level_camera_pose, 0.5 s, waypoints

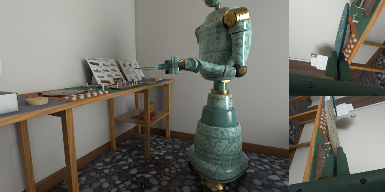R 124 19 1477, -83 6 -55, -6 -100 -2, 3. L 105 6 1211, -98 7 17, 7 100 -2, 3. Base. Camera 983, 0 17 99, 100 2 0
R531505619417506445494400498003 L526501553402507517507600498003 B500500500

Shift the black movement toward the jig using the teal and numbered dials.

R531505619417506445495400498000 L530516538408530524529595489000
